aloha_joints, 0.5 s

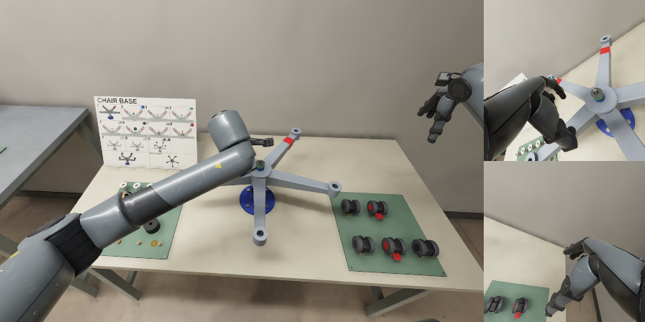R joints -2 70 22 108 50 -87 39, 499 -578 371, 0 -1 -100, 82 -57 0, 96, tips 17 -13 122, 29 106 123, 6 107 125, -18 107 121. L joints 54 19 -58 96 23 -86 67, 587 -79 240, 0 -1 -100, -99 12 0, 39, tips 17 -9 116, 27 -84 117, 6 -44 75, -13 -40 66. Torso joints 681. Base. Head -10 46. Camera 130 -14 711, 69 -12 -72, -18 -98 0
[0.937, 0.335, -1.018, 1.682, 0.399, -1.507, 1.164, 0.40, 0.017, -0.009, 0.116, 0.027, -0.084, 0.117, 0.006, -0.044, 0.075, -0.013, -0.040, 0.066, -0.032, 1.214, 0.387, 1.880, 0.874, -1.510, 0.682, 1.00, 0.017, -0.013, 0.122, 0.029, 0.106, 0.123, 0.006, 0.107, 0.125, -0.018, 0.107, 0.121, 0.681, 0.000, 0.000, 0.000, -0.176, 0.801]

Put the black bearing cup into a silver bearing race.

[0.731, 0.651, -0.886, 1.994, 0.450, -1.484, 1.059, 0.40, 0.017, -0.009, 0.115, 0.027, -0.084, 0.117, 0.006, -0.044, 0.075, -0.013, -0.040, 0.066, -0.036, 1.212, 0.390, 1.883, 0.872, -1.510, 0.682, 1.00, 0.017, -0.013, 0.122, 0.029, 0.106, 0.124, 0.006, 0.107, 0.125, -0.018, 0.107, 0.121, 0.681, 0.000, 0.000, 0.000, -0.179, 0.801]
